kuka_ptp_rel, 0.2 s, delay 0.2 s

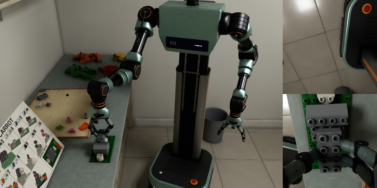R joints 41 3 62 0 -102 69, 620 -266 901, 1 -3 -100, 34 -94 3, 25, tips 0 -22 145, 12 21 146, -12 21 147. L joints -52 13 102 10 -50 93, 66 300 638, 0 0 -100, 0 -100 0, 126, tips 0 75 145, 12 -74 147, -12 -74 147. Torso joints 767. Base. Camera 1501 314 1681, -81 -34 -49, -38 92 -2

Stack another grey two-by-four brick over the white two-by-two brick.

R: PTP_REL {A1 -0.13, A2 -0.08, A3 -1.84, A4 -0.08, A5 1.94, A6 -0.21}
R: GRIP(10.8)
